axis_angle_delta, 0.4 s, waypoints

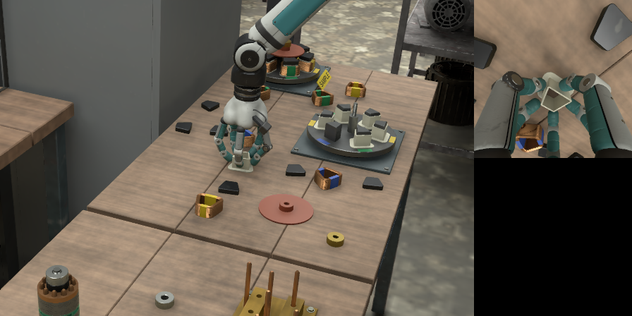R 655 167 886, 0 0 -100, 98 -19 0, 43, tips 0 -30 146, 27 -9 146, 16 23 146, -17 24 146, -27 -9 146. Base. Camera 219 1644 1707, 26 -84 -47, -94 -32 6

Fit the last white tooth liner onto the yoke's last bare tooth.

position: -0.1 0.0 0.0; gripper: 3.3; thumb: 0.0 0.6 0.0; index: -0.5 0.2 0.1; middle: -0.3 -0.4 0.1; ring: 0.2 -0.4 0.1; little: 0.5 0.1 0.1
